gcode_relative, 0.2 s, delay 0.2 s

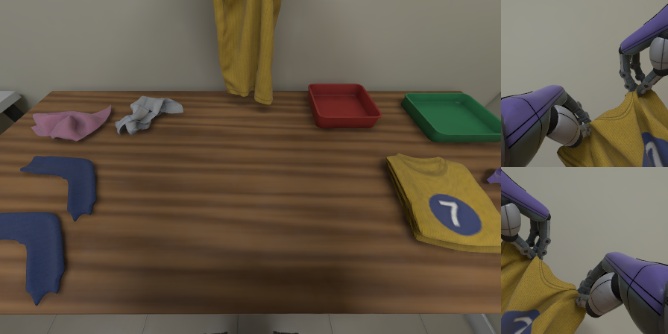R 767 -56 499, 62 21 -76, 72 24 66, 0, tips 19 44 122, 22 58 127, 9 55 126, -13 48 122. L 767 77 500, 63 -20 -75, -72 23 -66, 0, tips 19 -50 120, 23 -62 127, 5 -55 126, -13 -49 122. Base. Head 0 52. Camera 186 0 436, 62 0 -78, 0 -100 0

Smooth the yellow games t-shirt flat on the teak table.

T1 G91 G1 X-20.9 Y-0.3 Z-23.0 A-0.4 B2.0 C-0.1 S0.0
T2 G91 G1 X-21.1 Y-0.1 Z-22.4 A0.4 B2.1 C0.1 S0.0
